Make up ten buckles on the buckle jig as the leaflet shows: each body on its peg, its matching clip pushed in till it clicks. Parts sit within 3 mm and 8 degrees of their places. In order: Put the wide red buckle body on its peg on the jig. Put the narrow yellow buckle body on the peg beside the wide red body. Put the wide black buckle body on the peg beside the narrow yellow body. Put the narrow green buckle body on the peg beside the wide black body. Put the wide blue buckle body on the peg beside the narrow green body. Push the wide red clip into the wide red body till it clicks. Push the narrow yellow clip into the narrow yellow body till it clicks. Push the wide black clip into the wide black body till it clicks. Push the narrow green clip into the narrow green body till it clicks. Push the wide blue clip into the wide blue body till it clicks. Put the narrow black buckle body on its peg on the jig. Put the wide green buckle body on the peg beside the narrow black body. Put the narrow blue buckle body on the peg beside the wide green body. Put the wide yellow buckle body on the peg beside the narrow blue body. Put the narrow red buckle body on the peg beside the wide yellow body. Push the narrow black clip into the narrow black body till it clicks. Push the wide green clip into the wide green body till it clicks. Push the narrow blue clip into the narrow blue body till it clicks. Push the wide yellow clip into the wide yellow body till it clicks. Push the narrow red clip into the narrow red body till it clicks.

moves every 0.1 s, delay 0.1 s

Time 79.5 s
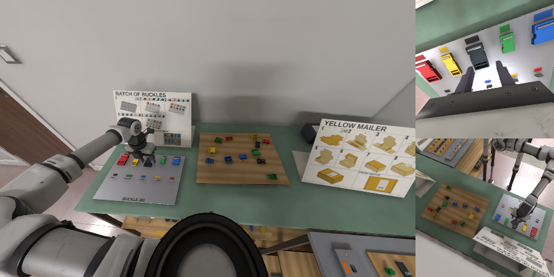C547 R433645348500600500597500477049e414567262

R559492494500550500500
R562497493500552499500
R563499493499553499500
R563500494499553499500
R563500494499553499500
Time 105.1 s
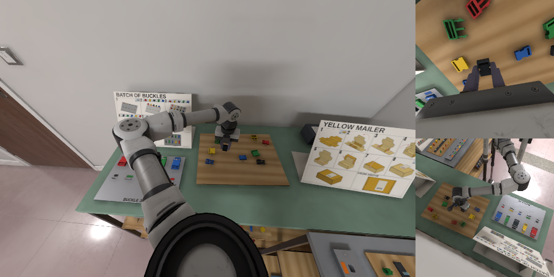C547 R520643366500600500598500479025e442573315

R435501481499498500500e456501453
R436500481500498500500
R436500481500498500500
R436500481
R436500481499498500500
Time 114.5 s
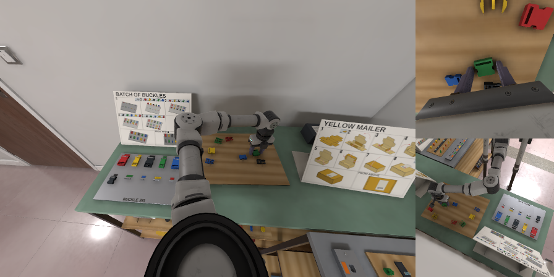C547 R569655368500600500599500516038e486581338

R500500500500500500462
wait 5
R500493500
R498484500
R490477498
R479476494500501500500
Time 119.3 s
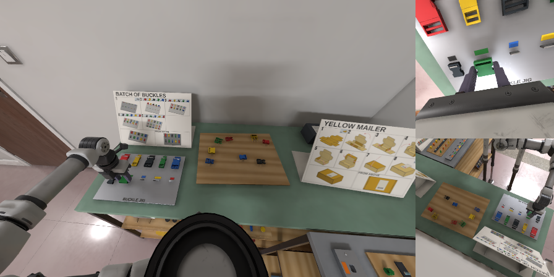C547 R408650326500600500600500493037e413574238

R500509500
R500508500
R500506500
R500503500
hold
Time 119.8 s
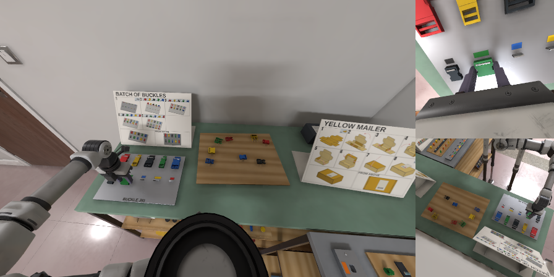C547 R408653326500600500600500493037e413576238

hold
R500500500500500500511
hold
hold
hold
hold
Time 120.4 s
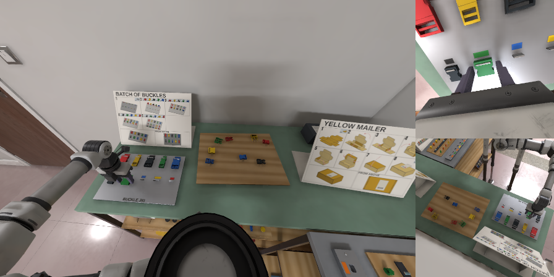C547 R408653326500600500600500493048e413576238

hold
R500493500
R502485501500501500500
R510479503500503500500
R522478505500507500489
R540481510500512500500
R555487514500516500500
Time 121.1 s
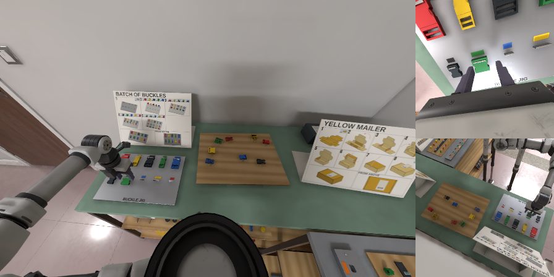C547 R414645328500600500599500487047e413570239

R564493517500518500500
R567497517499520500500
R569499517499520499500
R569500517500520499500
R569500517500520499500e504506546
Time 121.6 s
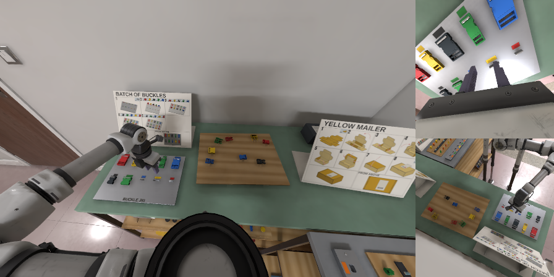C547 R447642336500600500589500455037e413568256

R568500516500520500500
R568500517500520500500
R568500517500520499500
R569500517500520499500
R568500517500520499500
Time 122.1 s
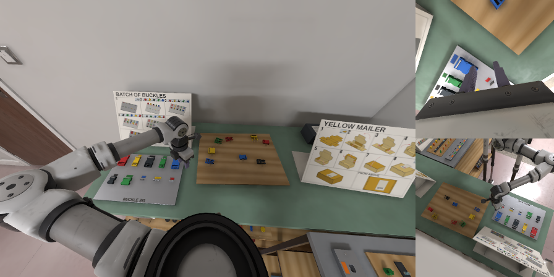C547 R482643345500600499568500427037e420570285

R568500517501520500500
R568500517501520500500
R568501517500520500500
R569503517500520499500
R569506517500520499500
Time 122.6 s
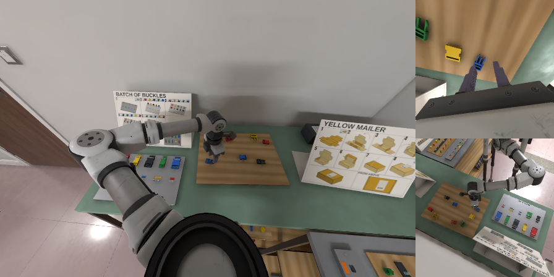C547 R516643353499600499538500408037e441572314

R567508517500520499500
R560509515501518500500e551513535
R551509513501515500500e544510526
R535507508501510500500e530507516
R519505505500506499500
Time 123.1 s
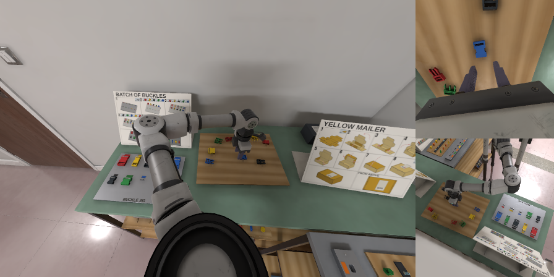C547 R547646361500600500508500400037e464576330

R507502502
hold
R500500501
hold
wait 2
R500507500
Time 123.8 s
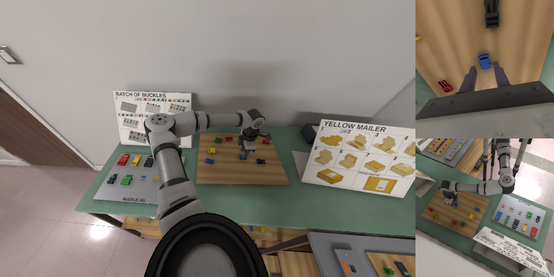C547 R550648362500600500505500400037e466577331

R500513499
R500516499
R501514499500501500463
R500510500
R500505500
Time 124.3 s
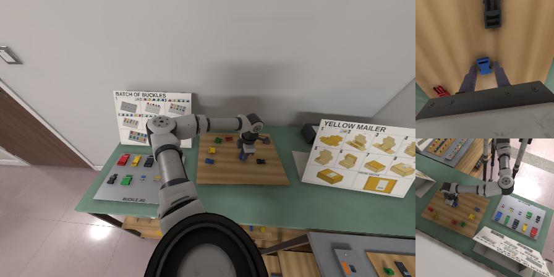C547 R550654361500600500504500400034e466580331

R500502500
hold
hold
R500493500
R499485500500499500500
R490477498500496500500
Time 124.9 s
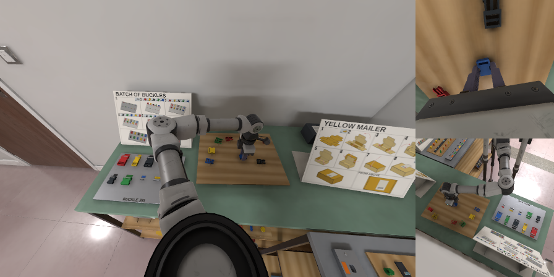C547 R550652361500600500504500400025e466579331

R478476494500492500500
R461479489500487500500
R446485484500482500500
R437492481500479500500
R434496481499478500500
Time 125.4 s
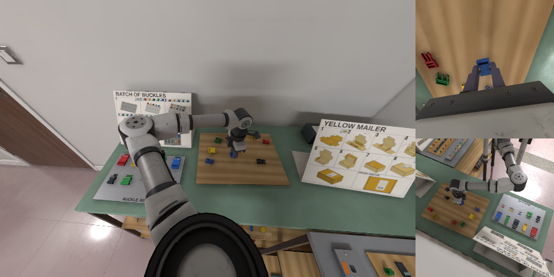C547 R529643355501600501529501404025e447572319

R433499481499478501500
R433500481499478501500e452499447
R433501480500478501500
R433500480500478500500
R433500480499478500500
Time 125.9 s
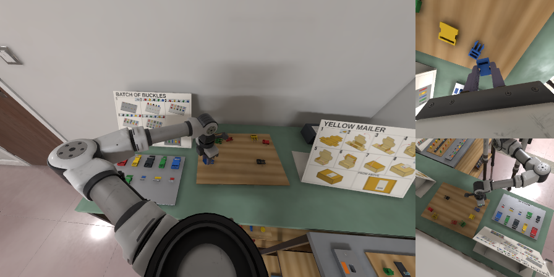C547 R495643345500600501563500422025e424571291

R434500481499478500500
R434501481500477501500
R433501481500477501500
R433501481500478500500
R433502481499478500500e493502446
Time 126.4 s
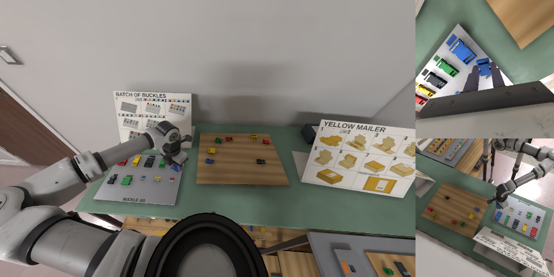C547 R461643336500600500588500453025e414569260

R433503480500478500500
R435505481500478501500
R441505483500480501500
R450505485499483501500
R466504490500489500500
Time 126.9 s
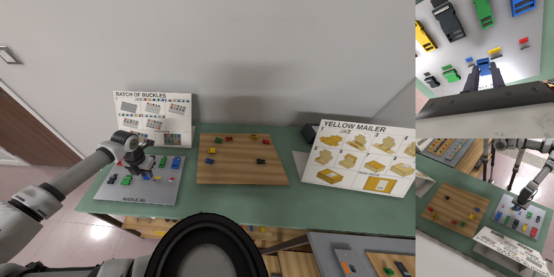C547 R428645326500600500599500490025e413570239

R481503494500494500500
R492502498
hold
R500500500500500501500
hold
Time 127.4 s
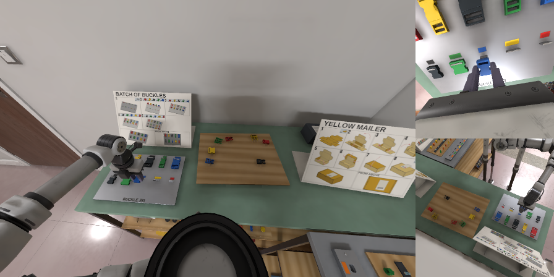C547 R425646325500600500600500493025e414570237

hold
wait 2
R501506500
R501512501
R501513501
R500510501
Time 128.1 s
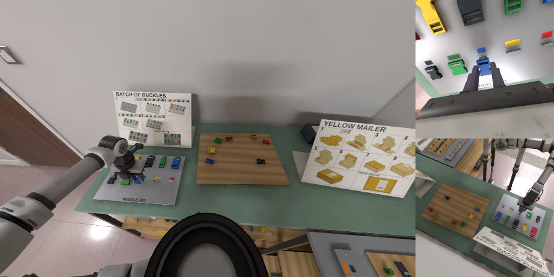C547 R425649325500600500600500493025e413572238

R500509500
R500509499
R500508500
R500506500
hold
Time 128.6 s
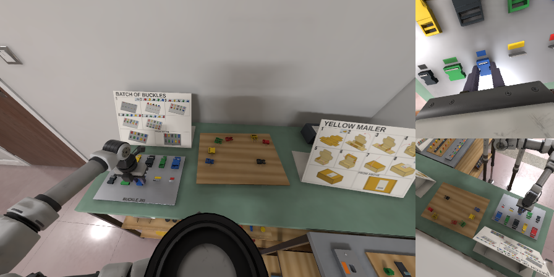C547 R425653325500600500600500493025e413574238

hold
hold
R500501500500500500511
hold
hold
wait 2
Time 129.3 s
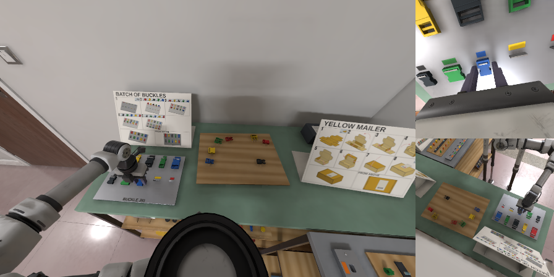C547 R425654325500600500600500493036e413574238

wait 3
R500492500500500500514
R501484501500499500500
R508478505500495500500
R519479511500490500500
R534482519500482500500
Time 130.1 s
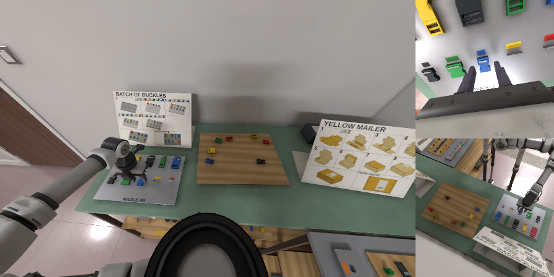C547 R427647326500600500600500497050e413570240

R546487526500475500500
R554493530500471500500
R557497532500470500500
R557499532500469500500
R557500533501468500500
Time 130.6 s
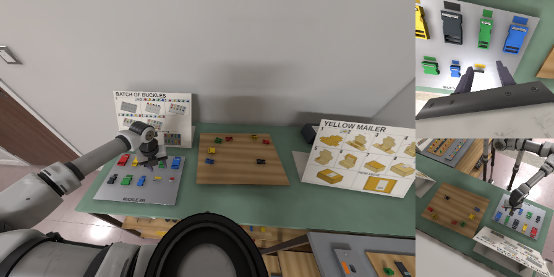C547 R455642342500600499588500547050e414567263

R557500533501468500500
R557501532501469500500
R557502532500469500500
R557503532500468500500e527506556
R557505532501468500500e531507554
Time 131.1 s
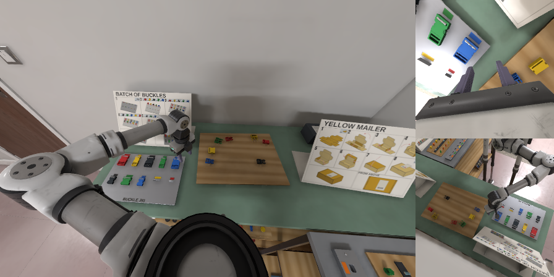C547 R481643357500600499555501583050e425568293

R556507531501469500500e534509551
R551508529501472500500
R544509524501477500500
R529507517501484500500
R516505509501491500500
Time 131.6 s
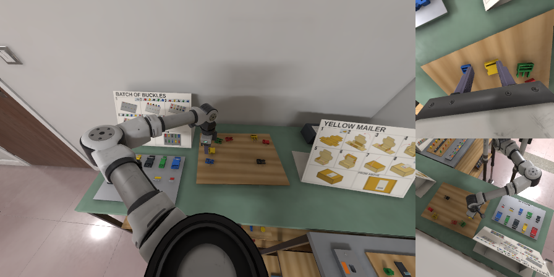C547 R508647371500600500509500600050e440572314

R506502504500496500500
hold
hold
hold
hold
hold
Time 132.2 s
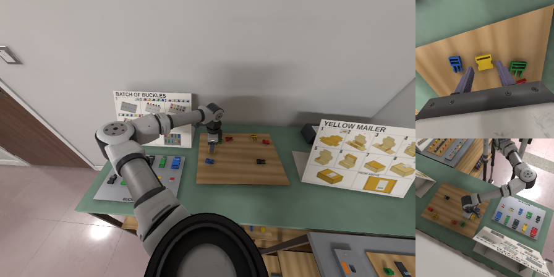C547 R509648372500600500505500600050e442572315

R500507500
R500513499
R500517499
R500514500501501500460
R500510500501501500460
R500505500500500500460
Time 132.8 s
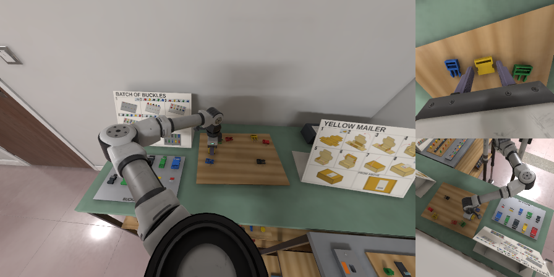C547 R509654372500600500506500600050e442575315

hold
R500501500500500500460
hold
hold
hold
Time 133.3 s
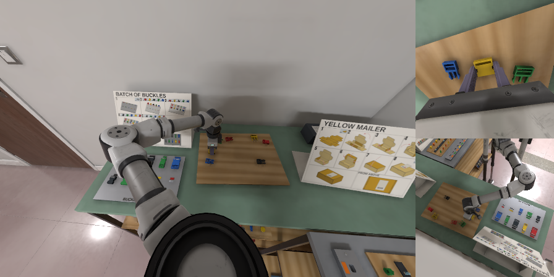C547 R509655372500600500506500600037e442576316

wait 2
R500493500
R498485499500501500500
R492477495500505500500
R483475488500511500500
R469479478499521500500
R457485469499529500500
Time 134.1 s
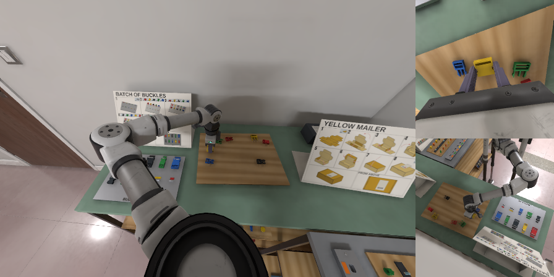C547 R505646369500600501517499599037e436569309

R450492464499534499500
R448497462499535499500
R447499462499536500500
R447500461499536500500e472500439
R448501461499536500500
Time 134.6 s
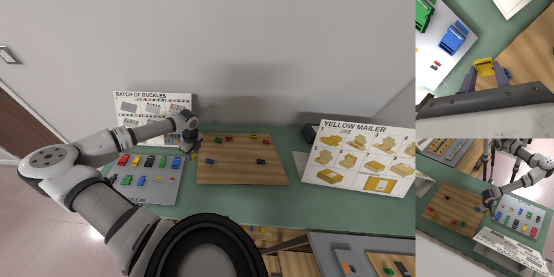C547 R479643351500600500570500572037e419567281

R448503461499536500500
R447504462500536500500
R448505463500536500500
R453505466500533500500
R461505471499528500500
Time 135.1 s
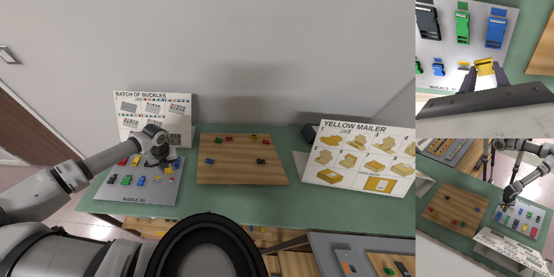C547 R453644331500600501599500517037e413567249

R473504480499519500500
R485503489499511500500
R494502496
hold
hold
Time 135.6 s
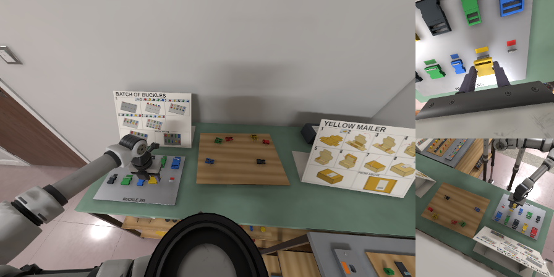C547 R443646324500600500600500493037e413567241

R500500500
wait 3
R500506500
R500512500
R501513500
R500510500
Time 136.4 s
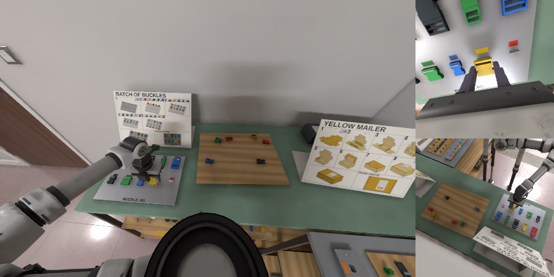C547 R443649324500600499600500493037e413569241

R500508500
R500509500
R500508500
R500506500
hold
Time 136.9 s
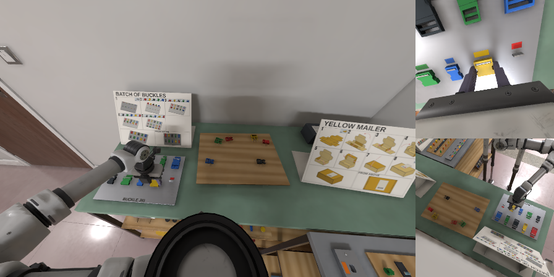C547 R443653324500600500600500493037e413571242

R500501500
hold
hold
R500501500500500500511
hold
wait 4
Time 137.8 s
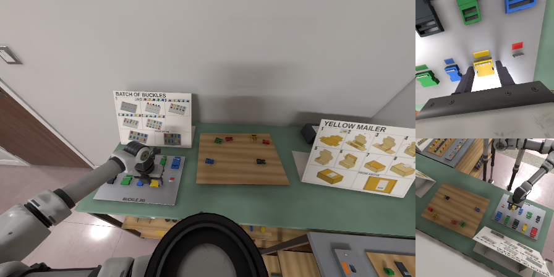C547 R443654324500600500600500493048e413571242

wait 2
R500492500
R502484501
R510479504500498500500
R521479509500495500489
R538482517500490500500
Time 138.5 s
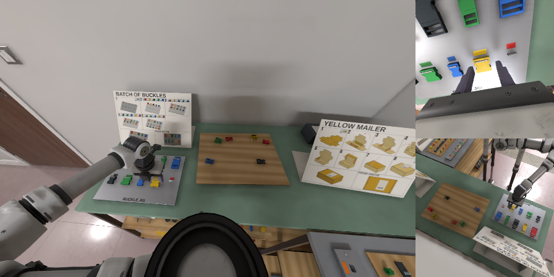C547 R448645326500600500600500498048e413567244

R552487524500486500500
R561493527500483500500
R563497528500482500500
R564499528501482500500
R565500529501482500500
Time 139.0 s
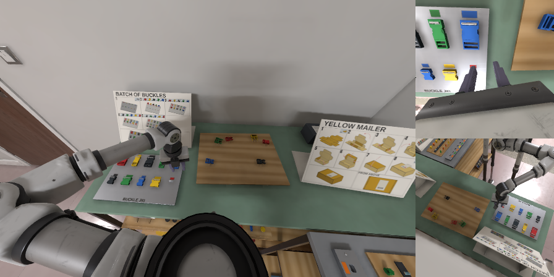C547 R476643339500600500597500525037e417565273

R565500529501482500500
R565500529500482500500
R565500528500483500500
R565500528501483500500e540508557
R564500528501482500500e545508553
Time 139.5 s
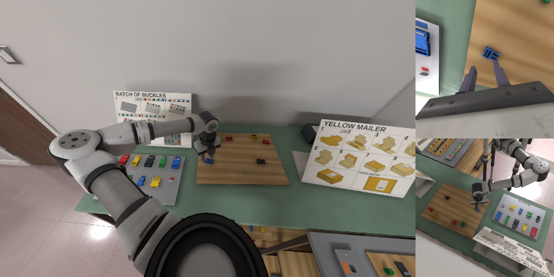C547 R509642353500600500585501553037e434567306

R564500529501482500500
R564500529501482500500
R564500528501482499500
R564500528501482499500
R564500529501483500500
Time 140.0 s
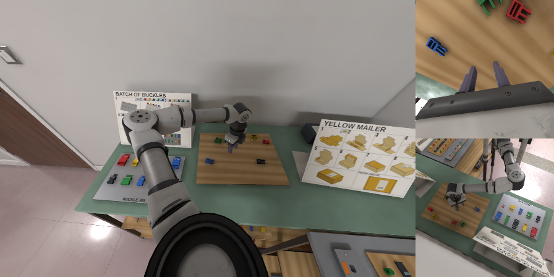C547 R542642367500600499564500577037e462570329

R565501529501483500500
R565503529501482500500
R564506529501482500500
R563508529501483500500
R557509526501485499500
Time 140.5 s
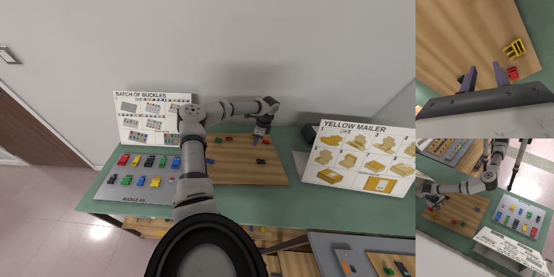C547 R578645383499600499535501594037e497574339

R548508523502487499500
R531506516502490500500
R517504510501494500500
R506502505
hold
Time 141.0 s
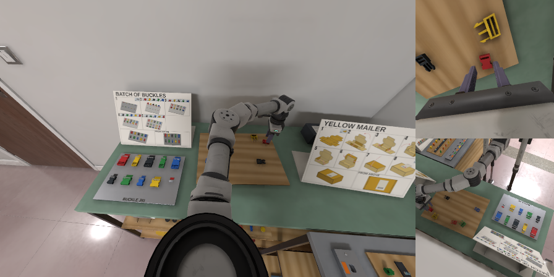C547 R590648389500600499523501597037e517578338

hold
hold
hold
R499507502
R499514502
R499517501
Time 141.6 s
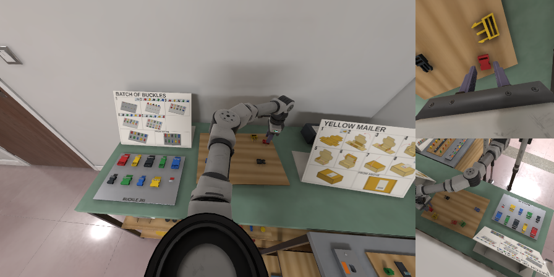C547 R590651389500600499523501597037e517579338

R500514500501500500463
R500510500
R500506500500500500500
hold
hold
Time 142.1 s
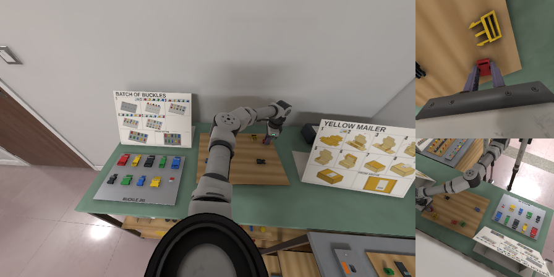C547 R590655389500600500523500597025e517582338

hold
R500493500
R499485499
R490477495500503500500
R479476489500507500500
R463479482499511500500
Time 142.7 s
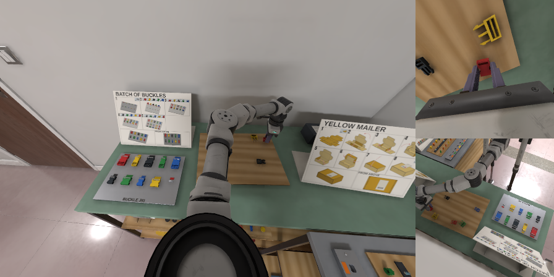C547 R586647387500600501528499596025e510577339

R450485475499515500500
R441492471499518500500
R437496469499519500500
R437500467498520500500
R436500467498520501500
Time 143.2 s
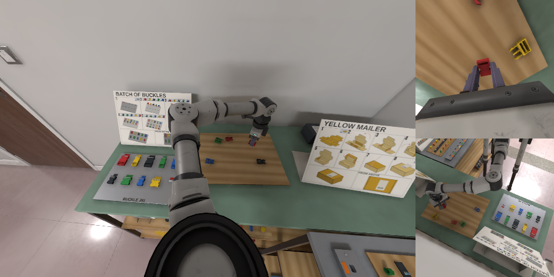C547 R558642373501600501555499583025e476570335

R437501468499520501500
R437500468499520500500
R437500468499520500500e441498464
R436500468499519500500
R437501468499519500500
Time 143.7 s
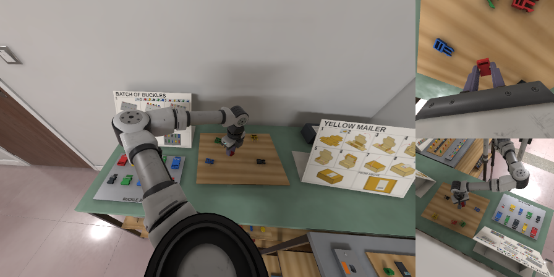C547 R526643356501600501580499560025e446567318

R436500468499520500500
R437500468499520501500
R437500468499520501500
R437501468499519500500e462499434
R436502468499519500500
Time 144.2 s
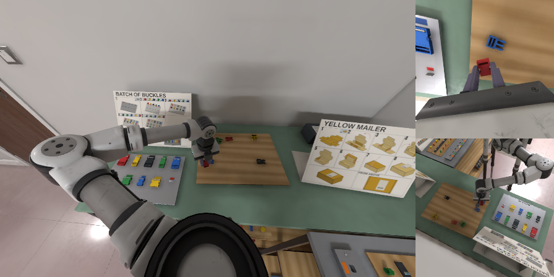C547 R494643340500600500596500529025e422565288

R437504468499519500500
R438505469499519500500
R444505472500518500500
R453505476500515500500
R468504483500510500500
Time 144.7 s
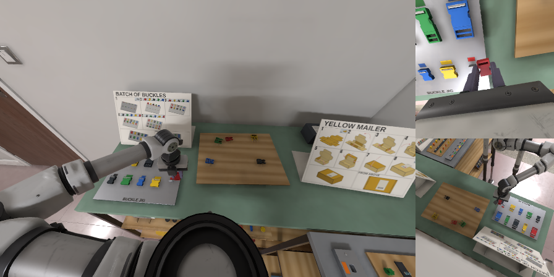C547 R465645325501600500600499498025e414564254

R482503491499506501500
R493501497
hold
R500500500
R500500500
hold
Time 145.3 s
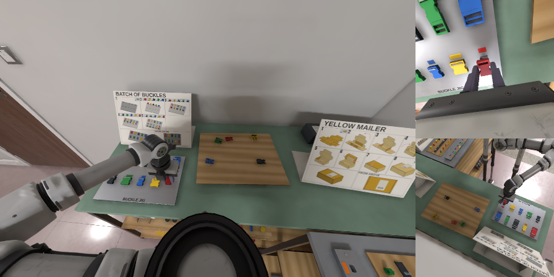C547 R460646323500600500600500493025e414564249

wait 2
R500507500
R500513500
R500513500
R500510500
R500509500
R501509500
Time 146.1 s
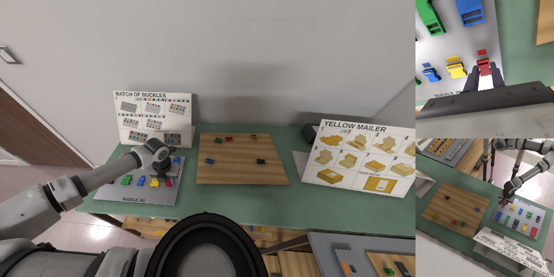C547 R460651323500600500600500493025e413567250

R500507500
R500506500
hold
hold
hold
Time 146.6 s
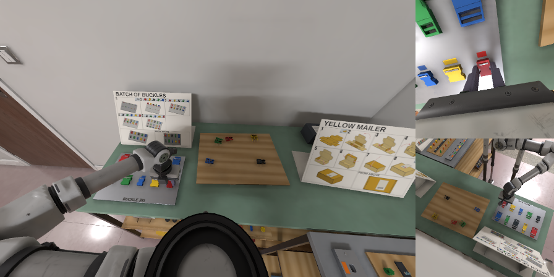C547 R460653323500600500600500493025e413568251

R500502500500500500511
hold
hold
hold
hold
hold
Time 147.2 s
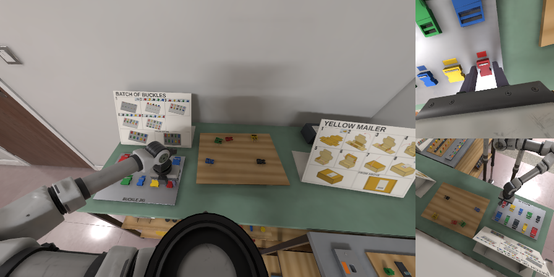C547 R460654323500600500600500493036e413568251

hold
hold
R500492500
R502484500
R510479502500504500500
R521479506500509500500
